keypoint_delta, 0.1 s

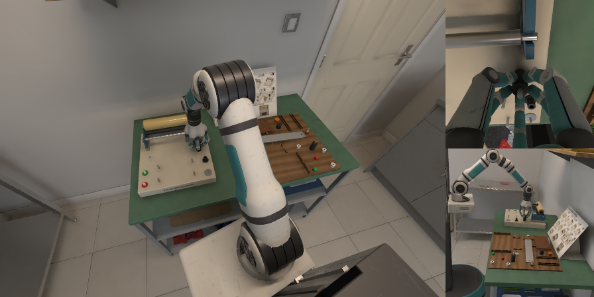R -126 720 623, 0 100 -1, 72 0 -69, 26, tips 0 -21 147, 21 -6 147, 13 18 147, -12 17 147, -20 -6 147. Base. Camera 819, 0 77 64, 100 0 0

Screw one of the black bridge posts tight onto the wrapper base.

R500498499490501495510501507t500496499i503500500m501503499r498502499l497498499 B500500500
